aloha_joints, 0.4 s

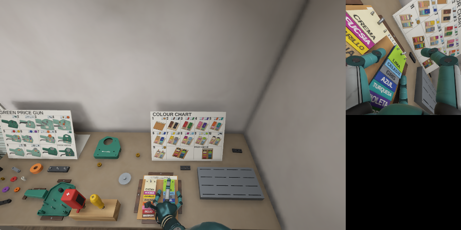R joints 78 -19 96 59 -59 -6, 276 -313 44, 49 -81 -31, -66 -58 47, 90, tips 0 -53 152, 46 26 153, -47 27 152. Torso joints 801. Base. Head -55 43. Camera 78 -68 841, 42 -60 -68, -82 -58 0
[1.362, -0.329, 1.679, 1.031, -1.029, -0.108, 0.61, 0.000, -0.053, 0.152, 0.046, 0.026, 0.153, -0.047, 0.027, 0.152, 0.801, 0.000, 0.000, 0.000, -0.955, 0.750]

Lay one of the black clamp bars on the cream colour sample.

[1.442, -0.396, 1.811, 0.972, -1.156, -0.134, 0.60, 0.000, -0.053, 0.153, 0.047, 0.027, 0.153, -0.046, 0.026, 0.152, 0.801, 0.000, 0.000, 0.000, -0.953, 0.750]
